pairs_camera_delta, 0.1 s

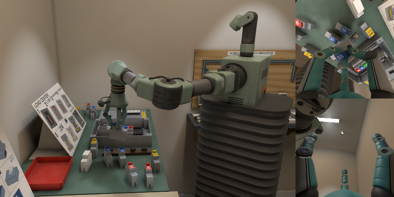R 437 -180 1524, -7 -91 -41, -51 -32 80, 142, tips 0 -82 147, 71 41 147, -71 41 147. L -139 115 1121, -8 95 29, -98 -14 16, 22, tips 0 18 145, 17 -9 146, -17 -9 146. Base. Camera 604, 1 -96 -29

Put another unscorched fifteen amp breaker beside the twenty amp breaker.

R: position x=+0 y=+0 z=+0 thumb thumb_x=+0 thumb_y=+0 thumb_z=+0 index index_x=+0 index_y=+0 index_z=+0 middle middle_x=+0 middle_y=+0 middle_z=+0 | L: position x=+23 y=-14 z=+46 rotation rx=+0.5 ry=-29.4 rz=-7.4 grip=-15 thumb thumb_x=+0 thumb_y=-12 thumb_z=-6 index index_x=-18 index_y=+9 index_z=-10 middle middle_x=+17 middle_y=+9 middle_z=-10 | base forward=+0 left=+0 turn_left=+0.0
